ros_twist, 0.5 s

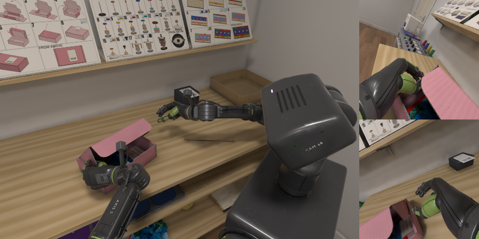R 572 -210 922, 64 57 -51, 67 -74 0, 32, tips 15 23 124, 23 71 126, 6 71 125, -10 40 66, -21 40 59. L 611 115 868, 84 -36 -40, -39 -92 0, 0, tips 17 -38 124, 27 -53 126, 6 -52 125, -10 -43 56, -22 -42 51. Base. Camera 27 387 1466, 49 -66 -57, -79 -61 2

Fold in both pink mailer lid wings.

right_twist: {linear: {x: 0.020, y: -0.016, z: 0.062}, angular: {x: -0.09, y: 0.09, z: 0.19}}
right_gripper: {position: 0.033}
right_thumb: {thumb_x: 0.000, thumb_y: 0.000, thumb_z: 0.000}
right_index: {index_x: 0.000, index_y: 0.000, index_z: 0.000}
right_middle: {middle_x: 0.000, middle_y: 0.000, middle_z: 0.000}
right_ring: {ring_x: 0.000, ring_y: 0.000, ring_z: 0.000}
right_little: {little_x: 0.000, little_y: 0.000, little_z: 0.000}
left_twist: {linear: {x: 0.000, y: 0.000, z: 0.000}, angular: {x: 0.00, y: 0.00, z: 0.00}}
left_gripper: {position: 0.000}
left_thumb: {thumb_x: 0.000, thumb_y: 0.000, thumb_z: 0.000}
left_index: {index_x: -0.001, index_y: 0.002, index_z: -0.001}
left_middle: {middle_x: 0.000, middle_y: -0.003, middle_z: -0.001}
left_ring: {ring_x: 0.000, ring_y: 0.000, ring_z: 0.000}
left_little: {little_x: 0.000, little_y: 0.000, little_z: 0.000}
cmd_vel: {linear: {x: 0.000, y: 0.000}, angular: {z: 0.000}}
